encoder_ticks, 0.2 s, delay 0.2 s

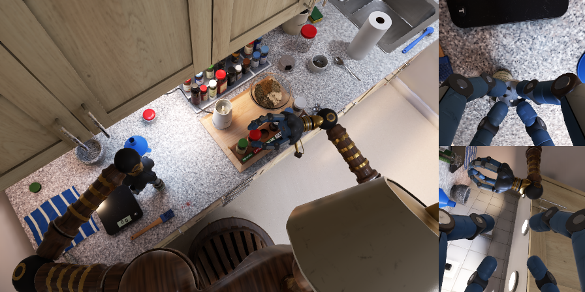R joints 97 44 -101 120 129 -68 -51, 477 -139 330, 0 100 0, 41 0 91, 67, tips 0 -43 179, 43 0 179, 0 43 179, -43 0 179. L joints 80 65 -104 134 62 -97 -68, 463 314 148, 2 0 -100, 54 84 1, 22, tips 0 21 177, 23 0 178, 0 -21 177, -22 0 178. Torso joints 522. Base. Camera 131 127 1333, 32 -12 -94, -25 -97 3
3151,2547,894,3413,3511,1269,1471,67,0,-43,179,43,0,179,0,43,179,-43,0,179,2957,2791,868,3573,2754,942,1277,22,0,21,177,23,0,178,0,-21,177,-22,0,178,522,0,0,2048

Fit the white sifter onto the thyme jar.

3151,2547,893,3414,3511,1270,1471,67,0,-43,179,43,0,179,0,43,179,-44,0,179,2883,2792,868,3595,2769,933,1368,7,0,16,175,14,0,173,0,-14,173,-13,0,173,522,0,0,2048
